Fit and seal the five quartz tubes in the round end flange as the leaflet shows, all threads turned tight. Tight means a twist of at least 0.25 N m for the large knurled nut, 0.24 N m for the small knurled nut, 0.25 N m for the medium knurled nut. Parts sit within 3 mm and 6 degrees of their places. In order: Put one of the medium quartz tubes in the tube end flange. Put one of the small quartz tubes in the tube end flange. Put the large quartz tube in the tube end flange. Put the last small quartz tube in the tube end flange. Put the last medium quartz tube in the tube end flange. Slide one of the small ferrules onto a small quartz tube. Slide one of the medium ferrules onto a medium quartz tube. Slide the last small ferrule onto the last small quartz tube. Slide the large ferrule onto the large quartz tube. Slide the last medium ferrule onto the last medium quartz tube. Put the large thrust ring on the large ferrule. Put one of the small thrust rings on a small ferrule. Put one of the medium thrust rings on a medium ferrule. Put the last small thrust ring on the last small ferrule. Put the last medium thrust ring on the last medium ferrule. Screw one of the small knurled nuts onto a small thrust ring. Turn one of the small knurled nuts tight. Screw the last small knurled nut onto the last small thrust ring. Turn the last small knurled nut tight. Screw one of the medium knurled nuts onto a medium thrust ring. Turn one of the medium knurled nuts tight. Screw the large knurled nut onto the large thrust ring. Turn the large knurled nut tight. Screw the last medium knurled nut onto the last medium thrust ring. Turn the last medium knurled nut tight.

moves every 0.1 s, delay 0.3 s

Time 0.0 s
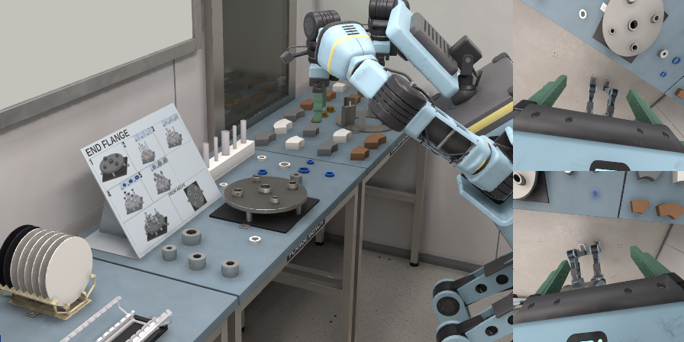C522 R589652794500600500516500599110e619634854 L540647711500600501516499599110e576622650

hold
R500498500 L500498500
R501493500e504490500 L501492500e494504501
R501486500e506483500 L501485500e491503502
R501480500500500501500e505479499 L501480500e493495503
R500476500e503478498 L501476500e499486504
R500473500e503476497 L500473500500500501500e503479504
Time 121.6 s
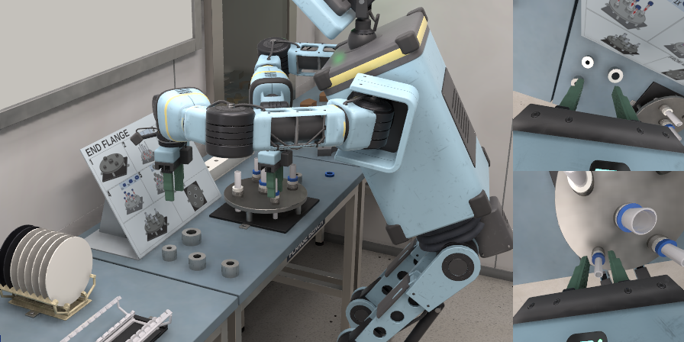C522 R511707724500600500543500590035e514633798 L451688679500600500526500596053e487625612

R501470507500500500512
R502474518
R503482531e514486532
R505489543e520490540
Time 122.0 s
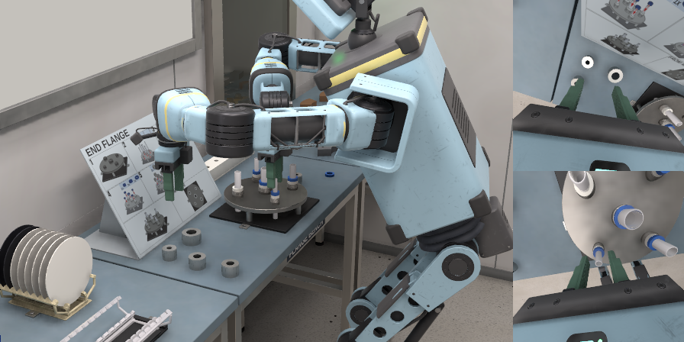C522 R511698724500600500543500590035e514628799 L451688679500600500526500596053e487625612

R506497550e526496547
R506503552e531500549
R506507551
R506513550 L500502500
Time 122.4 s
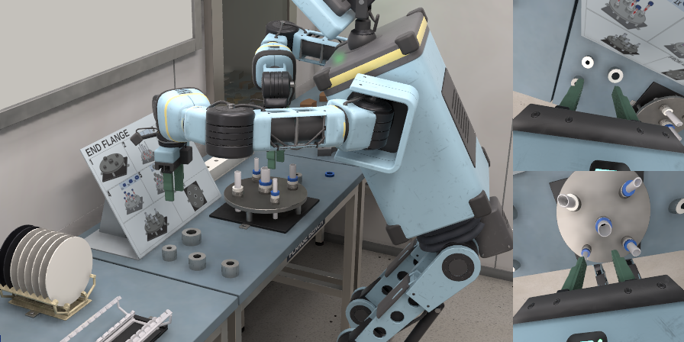C522 R513689736500600500543500590047e520623811 L451688679500600500526500596053e487625612

R505516550
R505518548
R506520547500500500500
R505521547e543509529
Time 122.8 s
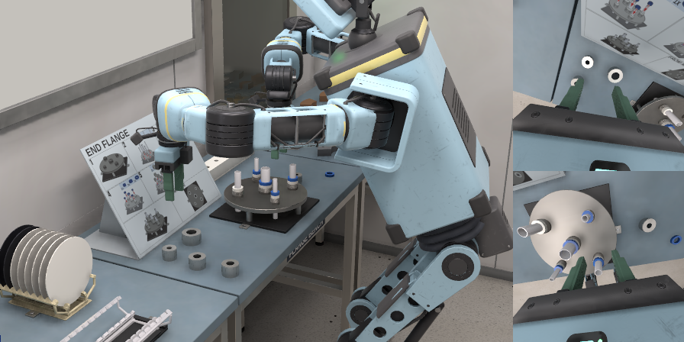C522 R516692759500600500543500590047e535625832 L451688679500600500526500596053e487625612

R505522547
R504522546500500501500
R504523545
R504522544
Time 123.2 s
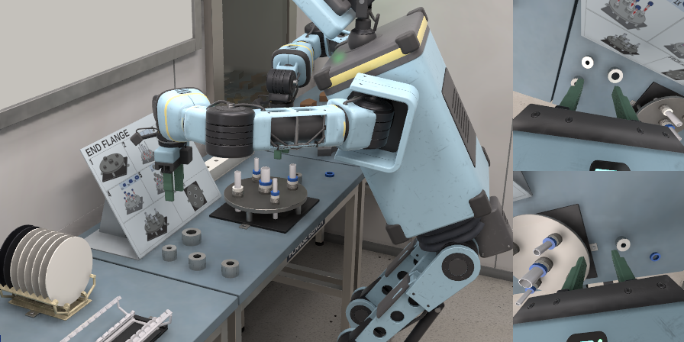C522 R518701780500600500543500590047e553630846 L451688679500600500526500596053e487625612

R504519537
R502515525
R501510514
hold
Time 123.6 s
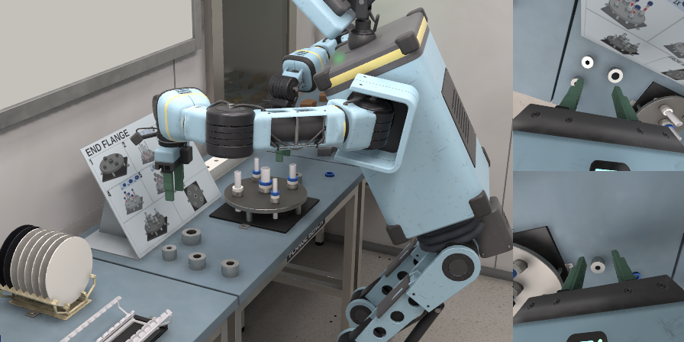C522 R521711800500600499543500590047e571635853 L451688679500600500526500596053e487625612

R501501501
hold
hold
hold
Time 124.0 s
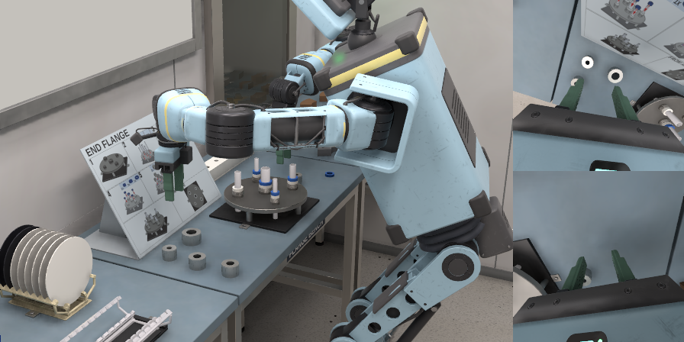C522 R521716807500600500543500590047e577636855 L451688679500600500526500596053e487625612

B497502495
B487507481
B476515463
B467521450
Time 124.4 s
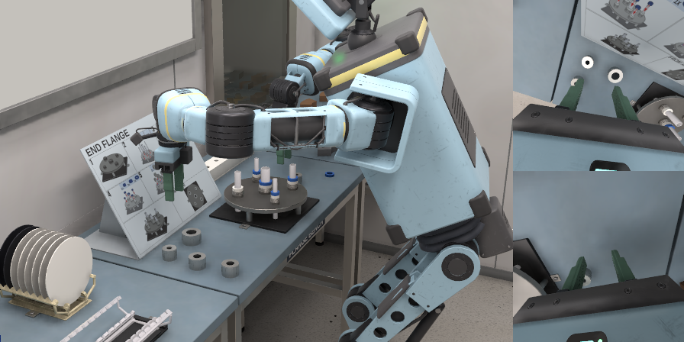C522 R522716807500600500543500590047e577636855 L451688679500600500526500596053e487625612

B464523445
B469520452
R498501501 B478514466
B491506485
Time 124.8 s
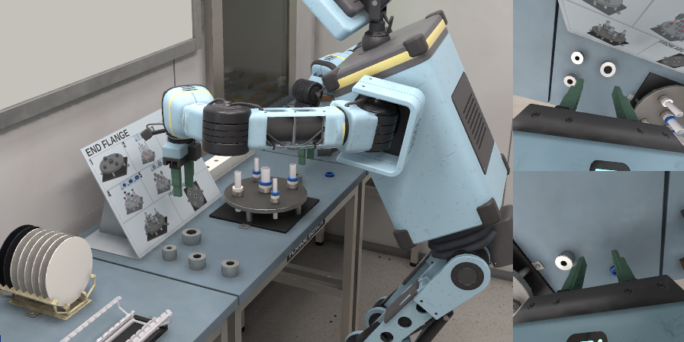C522 R543716805500600500553500585047e598636848 L457688686500600500538500593053e486625615

hold
hold
hold
hold
